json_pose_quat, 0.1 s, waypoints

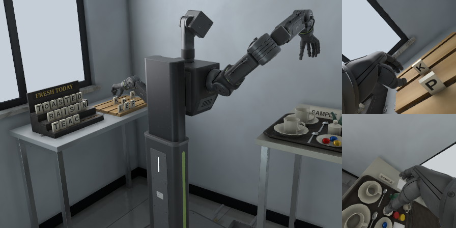R 361 -439 419, 0 0 -100, 100 0 0, 81, tips 13 -10 103, 18 89 104, 3 90 105, -11 90 102, -24 88 86. L 134 714 83, -8 45 -89, 15 -88 -46, 21, tips 12 -23 104, 20 -56 106, 6 -56 105, -8 -34 55, -18 -33 50. Base. Camera -1222 -1163 713, 67 67 -32, 70 -71 -3
{"right": {"position": [0.361, -0.439, 0.419], "rotation": [0.001, -0.707, -0.707, 0.000], "gripper": 0.081, "thumb": [0.013, -0.010, 0.103], "index": [0.018, 0.089, 0.104], "middle": [0.003, 0.090, 0.105], "ring": [-0.011, 0.090, 0.102], "little": [-0.024, 0.088, 0.086]}, "left": {"position": [0.134, 0.714, 0.083], "rotation": [0.235, -0.968, -0.081, 0.020], "gripper": 0.021, "thumb": [0.012, -0.023, 0.104], "index": [0.020, -0.056, 0.106], "middle": [0.006, -0.056, 0.105], "ring": [-0.008, -0.034, 0.055], "little": [-0.018, -0.033, 0.050]}, "base": [0.000, 0.000, 0.000]}

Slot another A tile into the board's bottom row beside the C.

{"left": {"position": [0.225, 0.754, 0.082], "rotation": [0.225, -0.970, -0.088, 0.008], "gripper": 0.022, "thumb": [0.012, -0.022, 0.104], "index": [0.019, -0.056, 0.106], "little": [-0.017, -0.033, 0.049]}}
